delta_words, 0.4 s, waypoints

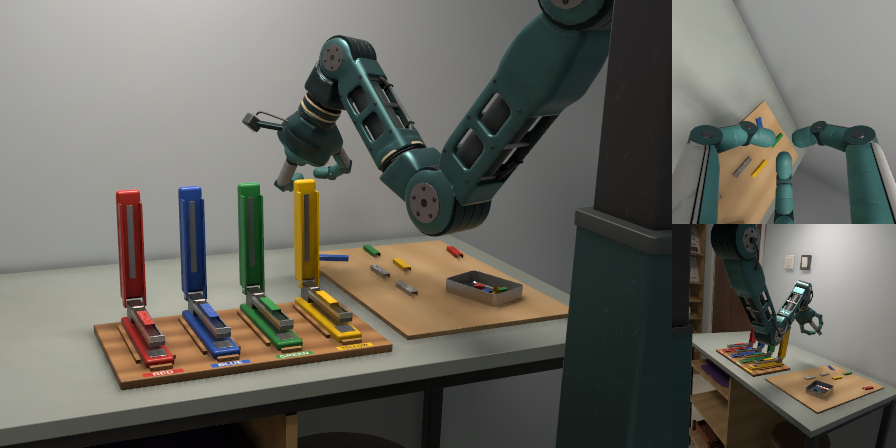R -41 298 1470, -8 67 74, 61 -56 56, 22, tips 0 -20 136, 16 9 136, -17 10 137. Base. Camera 473, 1 25 97, 100 -3 0

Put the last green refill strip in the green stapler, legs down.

R right 75 down 88 away 96 tipnear 17 ccw 1 tipright 1 open 1t500500500i499500500m500500500 B500500500
